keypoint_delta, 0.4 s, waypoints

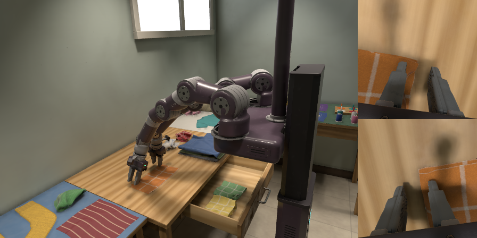R -173 678 1234, -7 97 24, 83 20 -52, 33. L -282 678 1056, -33 93 -15, -83 -20 53, 33. Base. Camera 1485, -2 32 95, 100 7 0

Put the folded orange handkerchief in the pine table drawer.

R501472509480493503486502499 L489471494492496522498505518 B500500500
